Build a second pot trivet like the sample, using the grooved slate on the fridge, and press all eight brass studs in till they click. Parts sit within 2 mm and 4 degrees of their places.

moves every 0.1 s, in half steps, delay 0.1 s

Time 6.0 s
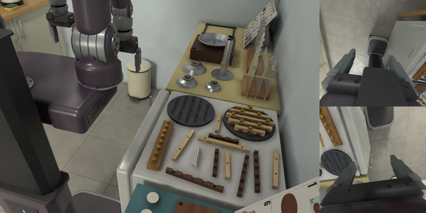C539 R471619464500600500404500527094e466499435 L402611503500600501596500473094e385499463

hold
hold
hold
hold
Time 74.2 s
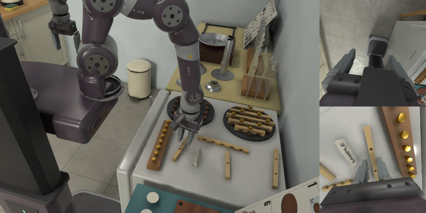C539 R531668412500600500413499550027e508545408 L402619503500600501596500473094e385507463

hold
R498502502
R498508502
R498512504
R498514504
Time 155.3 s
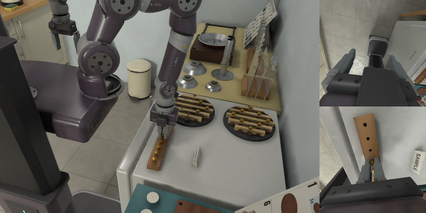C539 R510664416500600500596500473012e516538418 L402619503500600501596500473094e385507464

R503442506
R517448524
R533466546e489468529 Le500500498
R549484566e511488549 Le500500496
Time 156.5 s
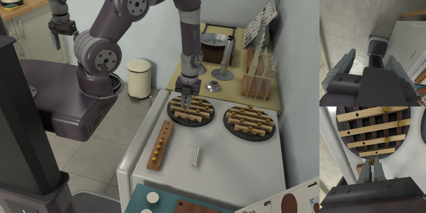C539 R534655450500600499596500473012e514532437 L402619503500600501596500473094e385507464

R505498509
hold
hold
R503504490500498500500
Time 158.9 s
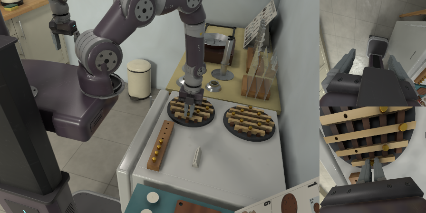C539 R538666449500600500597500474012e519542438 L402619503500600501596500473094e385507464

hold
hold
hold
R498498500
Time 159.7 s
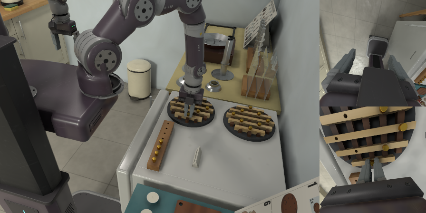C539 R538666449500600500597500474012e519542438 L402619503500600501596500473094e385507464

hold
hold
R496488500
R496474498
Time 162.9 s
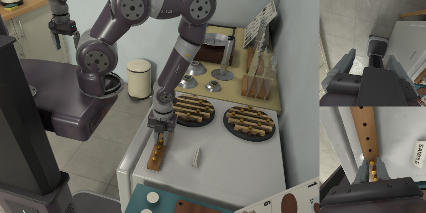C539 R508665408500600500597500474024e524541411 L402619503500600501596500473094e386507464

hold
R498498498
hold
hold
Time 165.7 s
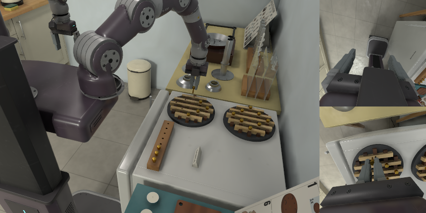C539 R546655486500600499597500474012e513546453 L402619503500600501596500473094e385507463

hold
R503504490
R508510483
R508516483502500500500
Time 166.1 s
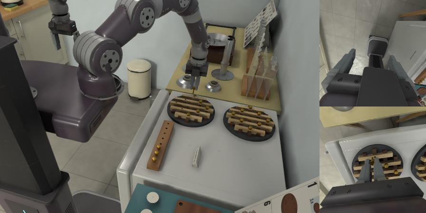C539 R547655486500600500597500474012e513546453 L402619503500600501596500473094e385507463

R507516487
R503518492
R498520498
R496522500
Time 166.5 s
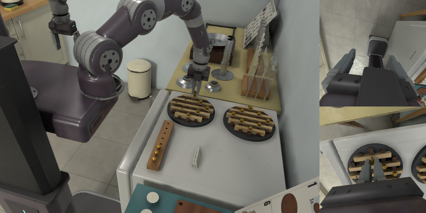C539 R549660484500600501597501474012e515549452 L402619503500600501596500473094e385507463

R496522500
R496524498
R498522498
R498520498
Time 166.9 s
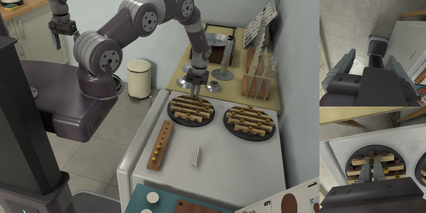C539 R548665484500600500597500474012e516553453 L402619503500600501596500473094e385507463

R498522498
R498522498
hold
R500508498
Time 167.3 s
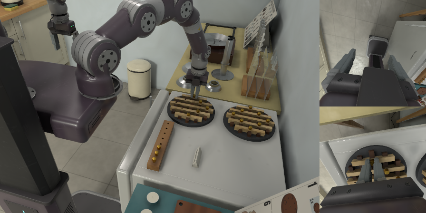C539 R548665484500600501597500474012e516555454 L401619503501600501596500473094e385507463

R500498498
R500496498
hold
hold
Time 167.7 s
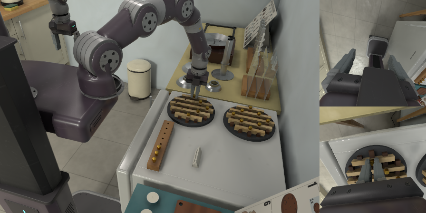C539 R548665484500600500597500474012e516554454 L402619503500600501596500473094e385508463

R500494498
R500494498500500500512
hold
hold
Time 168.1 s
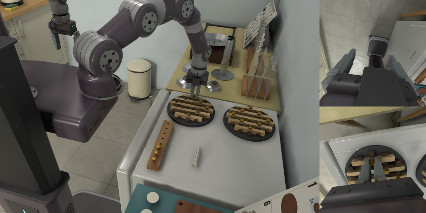C539 R548665484500600500597500474024e516554453 L402619503500600501596500473094e385507463

hold
R496498498
R495492493
R491484487
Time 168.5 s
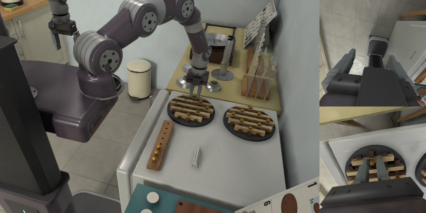C539 R548665484500600500597500474024e516554453 L402619503500600501596500473094e385507463

R483478470
R471476449
R460480427
R453486412
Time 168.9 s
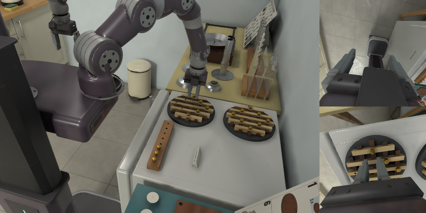C539 R544661476500600501597500474024e515547451 L402619503500600501596500473094e385507463

R448492404
R448494402
R448494404
R448494404e506472462 Le500502500
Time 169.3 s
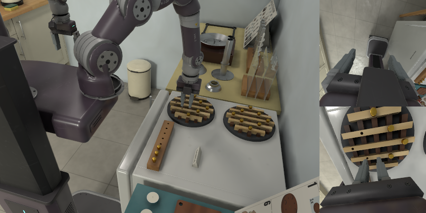C539 R534660457500600501597500474024e515538443 L402619503500600501596500473094e385507463

R450494406
R452492410
R450494408498500500500e486488444 Le500498500
R448494406e495490439
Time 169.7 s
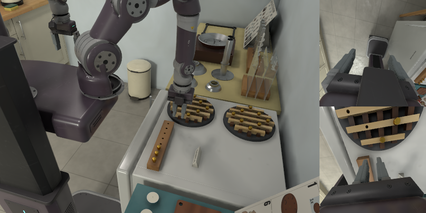C539 R525658438500600500597500474024e515533434 L402619503500600501596500473094e385508463

R444496403e513492439 Le502500504
R446494404
R448496404
R450496406
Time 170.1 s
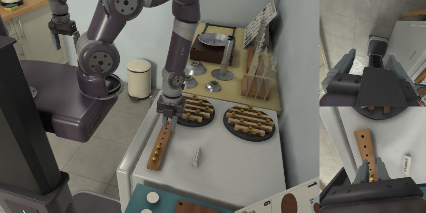C539 R514658418500600501597500474024e516531420 L402619503500600501596500473094e385507463

R456504421
R465512438
R478516461
R488518481
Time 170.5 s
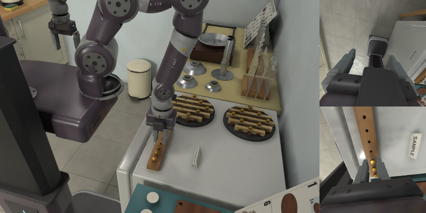C539 R506659403500600501597500474024e518533404 L402619503500600501596500473094e385507463

R497512492
hold
hold
hold
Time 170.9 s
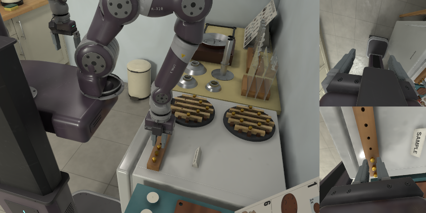C539 R506661401500600500597500474024e520536401 L402619503500600501596500473094e385507463

R498504500
R498508500
R498514500
R498516500
R498514500500502500500
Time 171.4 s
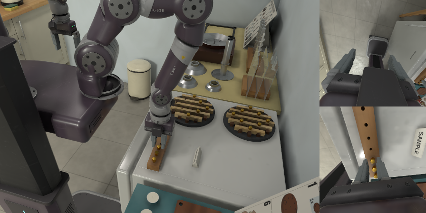C539 R506663401500600500597500474024e521538402 L402619503500600501596500473094e385507463

R498508500
hold
hold
R498498498500500500476
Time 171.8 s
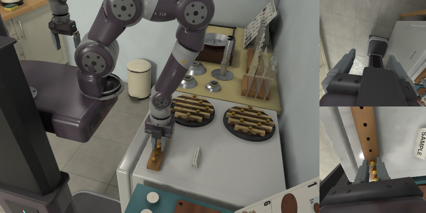C539 R506665401500600500596500473024e522540402 L402619503500600501596500473094e385507463

hold
hold
hold
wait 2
R496490500
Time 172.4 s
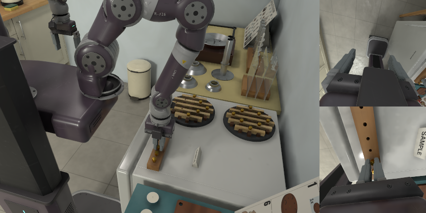C539 R506665401500600500596500473012e522540401 L402619503500600501596500473094e385507463

R498476500
R500456502
R501442508
R509448529
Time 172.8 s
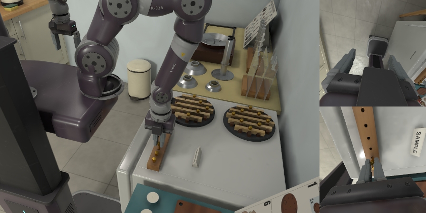C539 R506659402500600500596500473012e520535402 L402619503500600501596500473094e385507463

R518462552
R530482576
R536496591
R540502597
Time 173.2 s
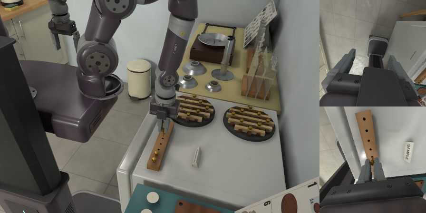C539 R510653414500600499596500473012e514526413 L402619503500600501596500473094e385507463

R540502597
R540502597
R538504595e484514557
R538502597e484516551
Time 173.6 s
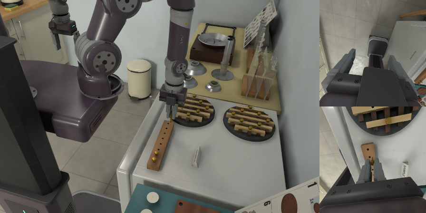C539 R518654434499600500596501473012e511527428 L402619503500600501596500473094e385507463

R539502599
R538500597
R536502592
R528502574
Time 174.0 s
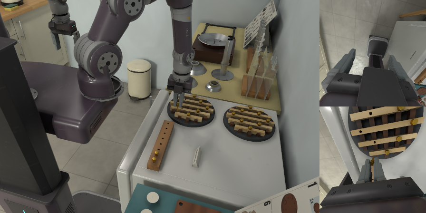C539 R526654454499600499596500473012e509531439 L402619503500600501596500473094e385508462

R519502550
R508500523
hold
R498498500
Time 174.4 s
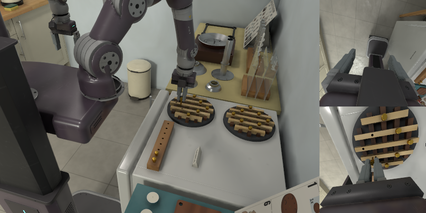C539 R530655463500600500596500473012e508534444 L402619503500600501596500473094e385508462

hold
R500498498
R503504490
R508510485502498498500
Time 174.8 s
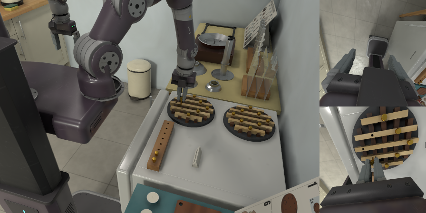C539 R530655463500600500596500473012e508534444 L402619503500600501596500473094e385508462

R508516485
R505518489
R501518494
R498520498
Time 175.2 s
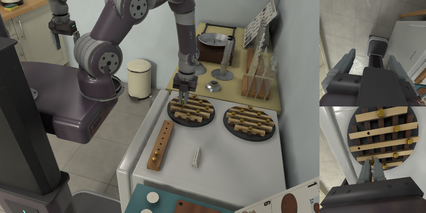C539 R532659461500600501597500474012e511537443 L402619503500600501596500473094e385508462

R498522498
R498522498
R498522498
R498522500
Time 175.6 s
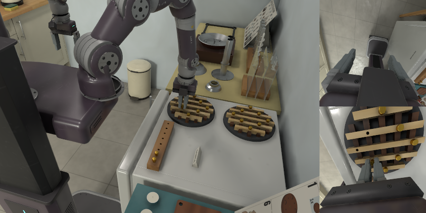C539 R532663461500600501597500474012e512541444 L402619503500600501596500473094e385508462

R498520500
R500518498
R500518498
hold
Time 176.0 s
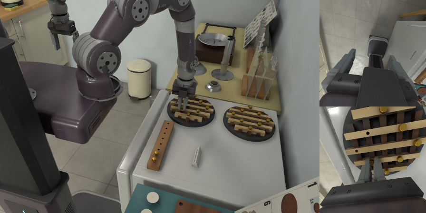C539 R532665461501600501597500474012e513543445 L401619503501600501596500473094e385508462

R500506498
R500494498
R500492498
hold
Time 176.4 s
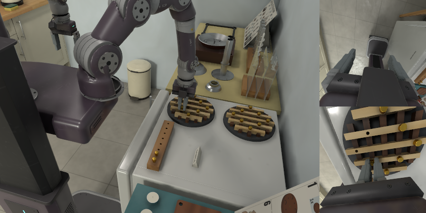C539 R532665461500600500597500474012e513543445 L402619503500600501596500473094e385508462

hold
hold
R498498498
hold
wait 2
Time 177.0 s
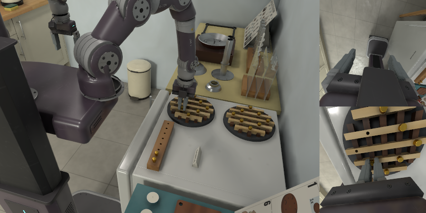C539 R532665461500600501597500474012e513543445 L402619503500600501596500473094e385508462

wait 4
R498498498500500500512
hold
hold
R498492498
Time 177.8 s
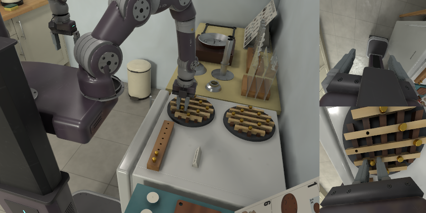C539 R532665461500600501597500474024e513543445 L402619503500600501596500473094e385508462

R497482494
R490476477
R482478458
R473484437
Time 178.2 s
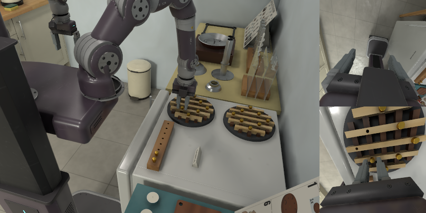C539 R531663459500600501597500474024e512540443 L402619503500600501596500473094e385508462

R465492420
R460496409498500500500
R458498405
R458500405e523492454 Le500502500
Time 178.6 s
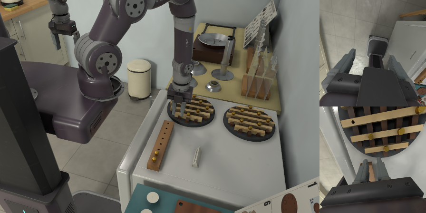C539 R526661446500600501597500474024e513535435 L402619503500600501596500473094e385508462

R456500405e526496447
R456500407e523500436
R458498405e518504428
R458498405e517506419
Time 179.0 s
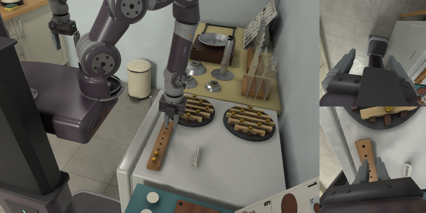C539 R516661424500600501597500474024e517534424 L402619503500600501596500473094e385508462

R456498405e516508409
R457500411
R461500417
R471500434
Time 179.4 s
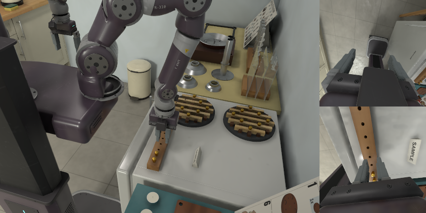C539 R508661405500600501597500474024e521535405 L402619503500600501596500473094e385508463

R479500453
R489500473
hold
hold
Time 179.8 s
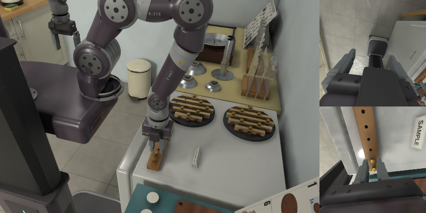C539 R504661394501600501597500474024e520536391 L402619503500600501596500473094e385508462

hold
hold
R498502500
R496508498
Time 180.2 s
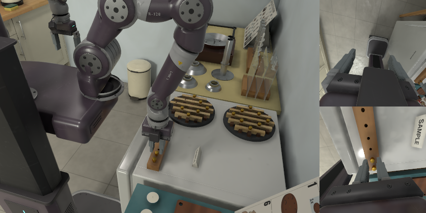C539 R504661394500600500597500474024e520537391 L402619503500600501596500473094e385508462

R496514498
R496516500
R498512500
R500508500
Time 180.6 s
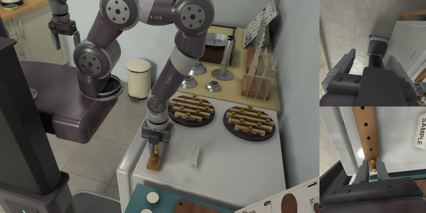C539 R503664394500600500597500474024e521540391 L402619503500600501596500473094e385508462

R498504500
hold
hold
R498498500500500500476
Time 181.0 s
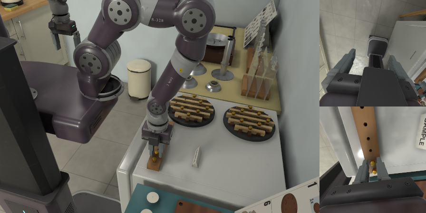C539 R504666394500600500597500474024e522541391 L402619503500600501596500473094e385508462

hold
hold
hold
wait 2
R498488500
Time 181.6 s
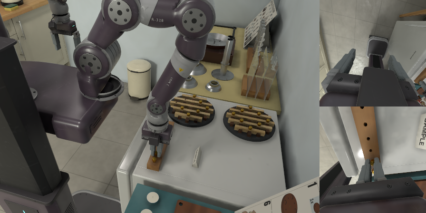C539 R504666394500600500597500474012e522541391 L402619503500600501596500473094e385508462

R498474500
R500454502
R503440510
R510446533
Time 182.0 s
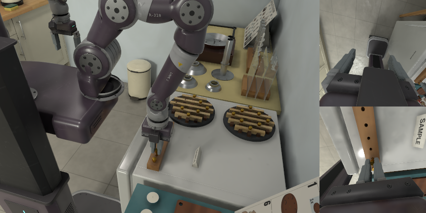C539 R504661394500600500597500474012e519536392 L402619503500600501596500473094e385508462

R520464558
R529484582
R536496596
R535502600
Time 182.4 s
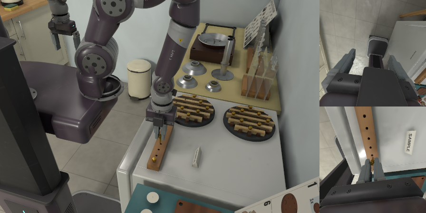C539 R507653402500600499597500474012e515526406 L402619503500600501596500473094e385508462

R537502601
R537502601
R537502601
R537502603
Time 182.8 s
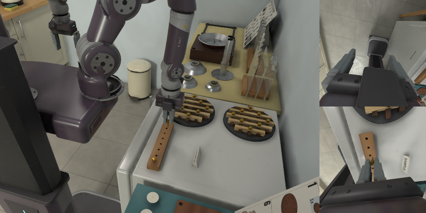C539 R515653426500600499597500474012e512526425 L402619503500600501596500473094e385508462

R539502603
R539502603
R537500605
R537500605
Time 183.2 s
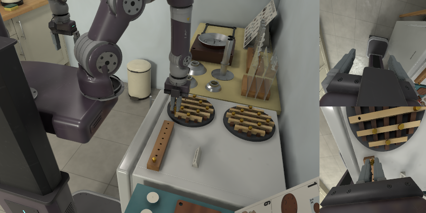C539 R523654447500600499597500474012e509529437 L402619503500600501596500473094e385508462

R537502603
R535502600
R534502596502500500500
R526502577
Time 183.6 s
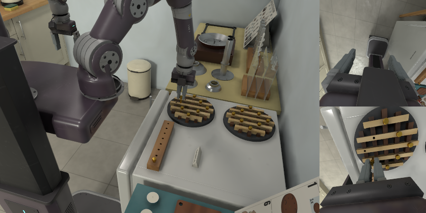C539 R530654466500600499597500474012e508535447 L402619503500600501596500473094e385508462

R518502554
R509498527
R501498508
hold
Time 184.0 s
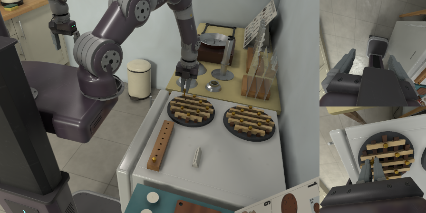C539 R535655480500600500597500474012e508540452 L402619503500600501596500473094e385508462

hold
R503504490
R508510485
R508514485
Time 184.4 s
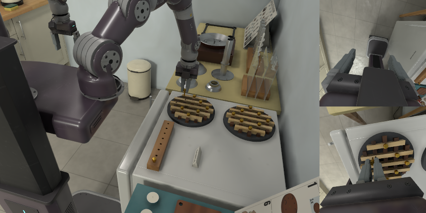C539 R536655480500600500597500474012e509540452 L402619503500600501596500473094e385508462

R505516489
R501518494
R498520498
R498522500
